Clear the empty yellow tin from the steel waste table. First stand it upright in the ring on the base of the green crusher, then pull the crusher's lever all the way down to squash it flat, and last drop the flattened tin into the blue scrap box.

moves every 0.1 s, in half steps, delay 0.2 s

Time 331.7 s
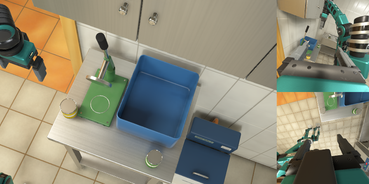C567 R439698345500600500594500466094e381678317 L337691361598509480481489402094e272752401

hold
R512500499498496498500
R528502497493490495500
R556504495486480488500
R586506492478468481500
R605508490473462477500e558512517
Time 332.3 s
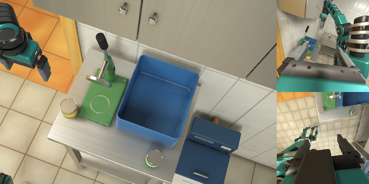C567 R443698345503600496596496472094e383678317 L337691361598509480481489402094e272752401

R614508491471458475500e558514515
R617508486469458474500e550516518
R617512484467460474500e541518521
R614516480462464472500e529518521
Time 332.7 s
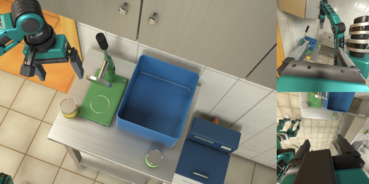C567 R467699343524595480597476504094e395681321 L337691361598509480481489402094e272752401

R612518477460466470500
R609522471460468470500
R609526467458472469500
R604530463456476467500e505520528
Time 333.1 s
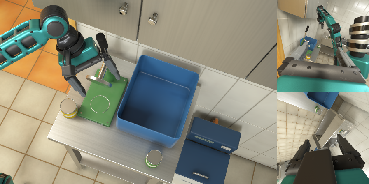C567 R492703338550579464585464539094e403685326 L337691361598509480481489402094e272752401

R600532462456480467500
R592532461456480467500
R586530462454480467500
R575528467454478467500
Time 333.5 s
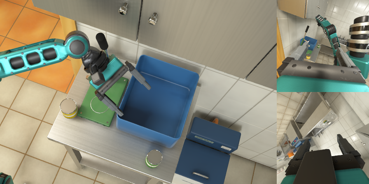C567 R515710329572550453567464565094e406690332 L337691361598509480481489402094e272752401

R563526472454476469500
R550522480453474475500
R541518485453472479500
R527514491453470481500
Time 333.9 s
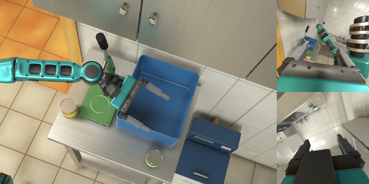C567 R531716322588515455547479586094e409704344 L337691361598509480481489402094e272752401

R516512498452470484500
R505508507452468488500
R497504512453466492500e534654502 Le500502500
R490502515453466493500e538640481
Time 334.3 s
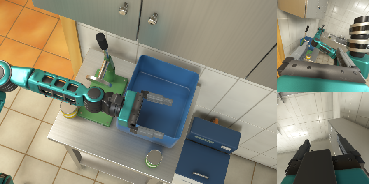C567 R537719321597490476525508596094e414731356 L337691361598509480481489402094e272752401

R482504518451466496500
R475508523451466496500
R469512524451466494500
R465518524451468492500
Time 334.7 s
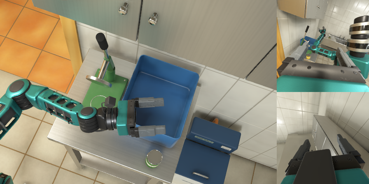C567 R534720324598483507501543590094e421761353 L337691361598509480481489402094e272752401

R460526523452468490500
R454534524452468488500
R450538522452468484500
R448542522453468481500
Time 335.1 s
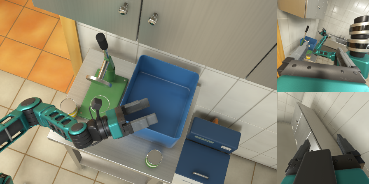C567 R525725330592485537485574566094e427778343 L337691361598509480481489402094e272752401

R448548522455470481500
R448550522455470479500
R446552520457468477500
R446554519457468477500
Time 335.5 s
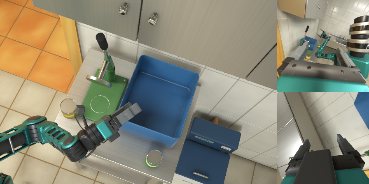C567 R513735336578492562486594531094e429792332 L337691361598509480481489402094e272752401

R446556519457470475500
R448556516458470473500
R448556516458468473500
R447556514458468473500
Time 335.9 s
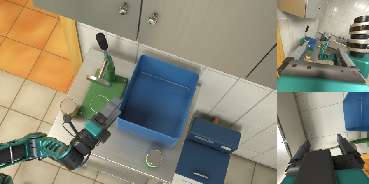C567 R500747341561503579501600495094e427803319 L337691361598509480481489402094e272752401

R447556514460468472500
R448558516460468472500
R448560516460470472500
R447560514460468470500
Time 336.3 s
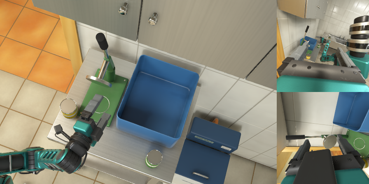C567 R488760345542519589527591467094e425809308 L337691361598509480481489402094e272752401

R447560514460468470500e496514430
R447560512460468472500e496512428
R447562512460468472500e496506436
R447564512460468470500e499498426
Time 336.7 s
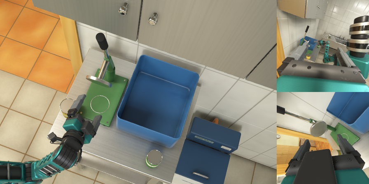C567 R476774348527540588555568452094e423814295 L337691361598509480481489402094e272752401

R445566513460468470500e501496427
R441570511460468472500
R439572513460468472500
R441572513460470472500
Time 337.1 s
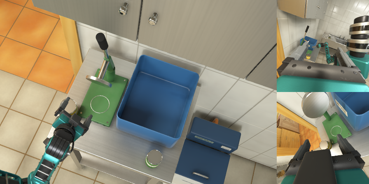C567 R464788351518561578579538452094e422814279 L337691361598509480481489402094e272752401

R441570511463472474500
R451560510471476479500
R465542508480484486500
R480524504489490491500
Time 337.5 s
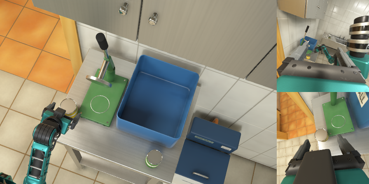C567 R451804353517578561594507465094e422812271 L337691361598509480481489402094e272752401

R492508501496496496500
hold
hold
hold
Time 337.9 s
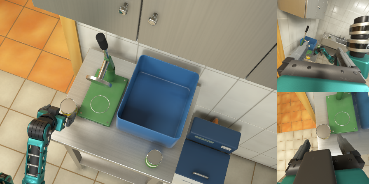C567 R447809354517581556596500471094e423812269 L337691361598509480481489402094e272752401

R505510505
R508524515
R509542527
R512556535
R515560539
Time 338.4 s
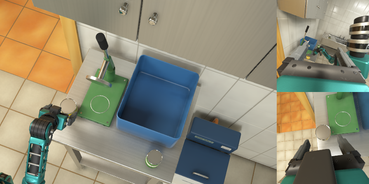C567 R448813357517581556596500471094e422812269 L337691361598509480481489402094e272752401

R513556539500500500492
R510548533
R509538527500500500489
R506526519e489508513
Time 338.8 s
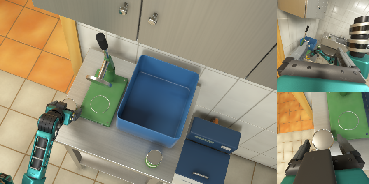C567 R451826365517581556596500471094e420814272 L337691361598509480481489402094e272752401

R503516510
R500508504
R500502502
hold
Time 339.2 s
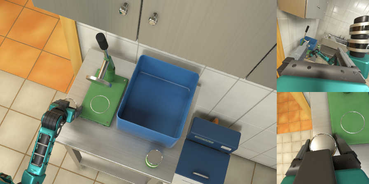C567 R452831369517581556596500471083e419815275 L337691361598509480481489402094e272752401

R500500500502500500480
hold
R500500500500500500500
hold
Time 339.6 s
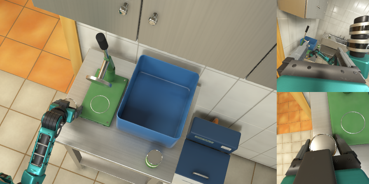C567 R452831369517581556596500471082e418815275 L337691361598509480481489402094e272752401

hold
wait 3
R500490500
R502476500
R508460501500504500500
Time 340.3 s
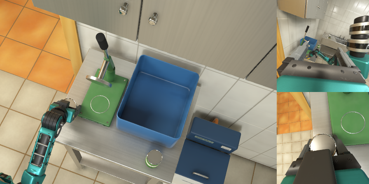C567 R452831369517581556596500471069e418815275 L337691361598509480481489402094e272752401

R519452504500508500500
R540460511500514500500
R560474517500520500500
R577490519500522500500
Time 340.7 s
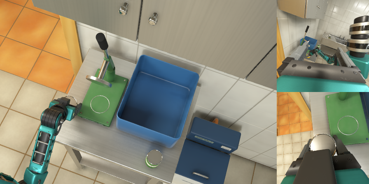C567 R454823369519581556595500468069e422814278 L337691361598509480481489402094e272752401

R587502518500524500500
R588506516500522498500
R582506514500520498500
R563506509500514500500
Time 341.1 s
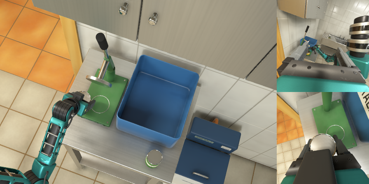C567 R470820373527581552588501453069e428811286 L337691361598509480481489402094e272752401

R541504505500510500500
R520500502
hold
R500500500
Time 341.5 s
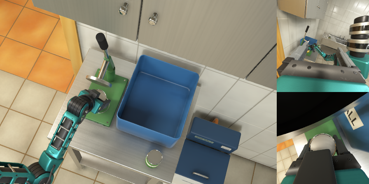C567 R484822375533581548582500443069e432808292 L337691361598509480481489402094e272752401

hold
hold
R500504500
R500508500
R498512500
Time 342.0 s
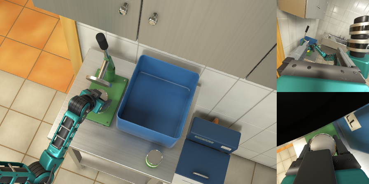C567 R485821375533581548582500443069e432808292 L337691361598509480481489402094e272752401

R498516500
R500516500
R500516502
R500512502
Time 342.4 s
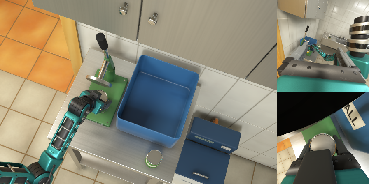C567 R485824375533581548582500443069e431808292 L337691361598509480481489402094e272752401

R500508500500500500518
hold
hold
hold
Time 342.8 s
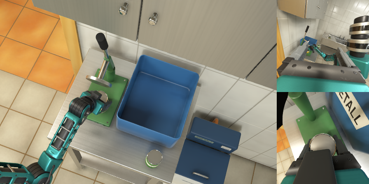C567 R485826376533581548582500443069e430809291 L337691361598509480481489402094e272752401

hold
hold
R500500500
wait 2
R495490495500500500507
R490478485
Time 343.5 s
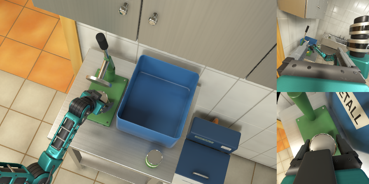C567 R485827376533581548582500443087e430809291 L337691361598509480481489402094e272752401

R483460474
R476446467
R471438463502502498500
R472436465504506496500
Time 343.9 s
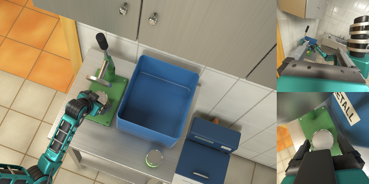C567 R482820371533581548582500443094e431809289 L337691361598509480481489402094e272752401

R475440477505512491500
R481446490509518487500
R484456502512522482500
R489464511514524482500
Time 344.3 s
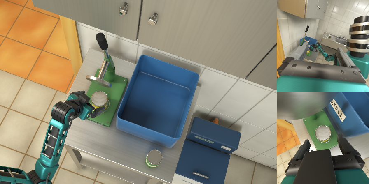C567 R476806365541577548578498437094e431809285 L337691361598509480481489402094e272752401

R494466517514526480500
R494466519514528480500
R496460519514528482500
R498454518514526482500
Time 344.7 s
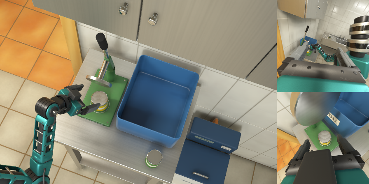C567 R474798368561565545563495423094e428811288 L337691361598509480481489402094e272752401

R502446520514526482500
R502438520512528482500
R504432520512528482500
R506428519514528482500
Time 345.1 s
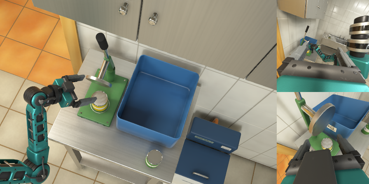C567 R474787372578551537545496411094e427811297 L337691361598509480481489402094e272752401

R506426519514528484500
R506422519512528484500
R507416521512528484500
R509414521514528484500e481462581
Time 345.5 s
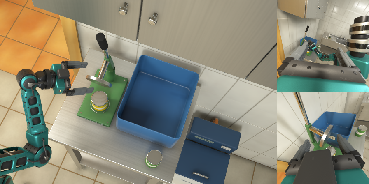C567 R475770376590537522524501403094e428805312 L337691361598509480481489402094e272752401

R508412519514530484500e462464587
R506412519512530484500e469454580
R506410519512528484500e474446572
R508412517514528484496e481438563
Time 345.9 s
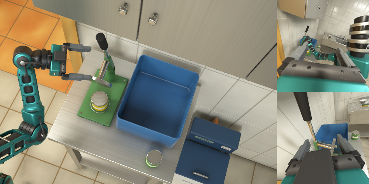C567 R477751381597525504501510400094e425796331 L337691361598509480481489402094e272752401

R512414517514528484500
R518418516512526484480
R533436506509520489500
R546458499507512491475
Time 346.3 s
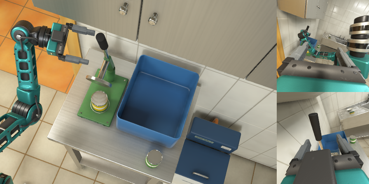C567 R479731385598514484481521404085e421782345 L337691361598509480481489402094e272752401

R553480492504506496500
R553496490502502498484
R541502491
R525504493
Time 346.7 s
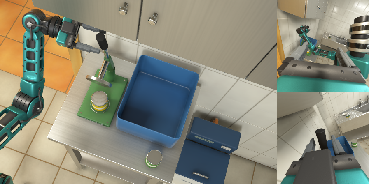C567 R490723384596510475474526407052e424771348 L337691361598509480481489402094e272752401

R512502497
R504500500
hold
R500500500500500500470
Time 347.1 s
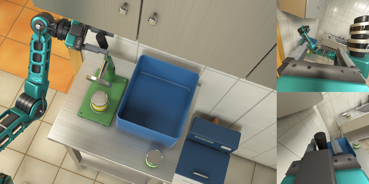C567 R495724383597509476474526407049e427771347 L337691361598509480481489402094e272752401

hold
hold
hold
hold
hold
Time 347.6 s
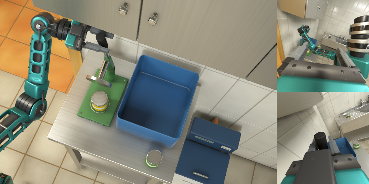C567 R495724383597509476474526407034e427771346 L337691361598509480481489402094e272752401

hold
hold
R494504485504500500500
R488510467512500497500
R479520444519500494500
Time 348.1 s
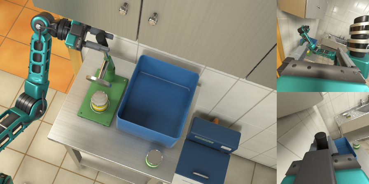C567 R495724383597509476474527407032e427771346 L337691361598509480481489402094e272752401

R473530427527500491500
R470540417531500488500e504576447
R468548415533502488500e501578439
R470554419533502488500
